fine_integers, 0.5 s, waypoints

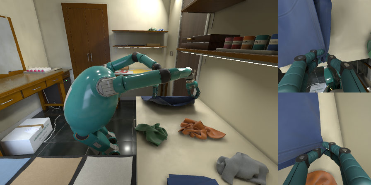R 764 -225 948, 44 -6 -89, 79 -45 42, 0, tips 0 -6 146, 12 1 146, -12 4 146. L 444 -113 948, 0 2 -100, -54 -84 -1, 0, tips 0 5 146, 12 -9 146, -12 -7 148. Base. Camera 3 -987 1347, 31 88 -36, 95 -32 1
76405,-22468,94803,24013,14500,5160,0,0,-644,14647,1151,89,14632,-1152,435,14641,44376,-11274,94757,-29977,8812,139,0,0,477,14592,1152,-856,14575,-1152,-728,14782,0,0,0

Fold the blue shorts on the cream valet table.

76408,-22441,94797,24014,14503,5143,49,0,2459,12617,1152,-1990,13319,-1152,-1695,13371,44387,-11243,94754,-29949,8803,27,0,0,-2461,12631,1151,1351,13521,-1152,1848,13380,19,25,0
